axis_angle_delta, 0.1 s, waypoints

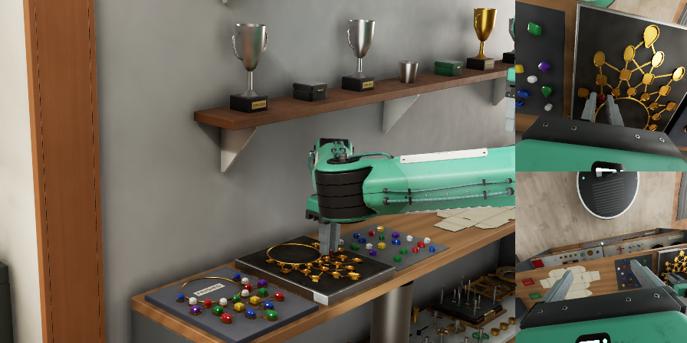R 402 -135 312, 0 0 -100, 0 100 0, 110. L 651 208 38, 0 0 -100, 0 100 0, 19. Camera -387 1482 671, 68 -68 -27, -71 -71 2

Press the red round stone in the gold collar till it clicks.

right position: 0.0 0.0 0.0; rotation: 0.17 -0.97 0.17 0.1
left position: -0.1 0.0 0.5; rotation: -0.87 0.47 -0.13 0.3
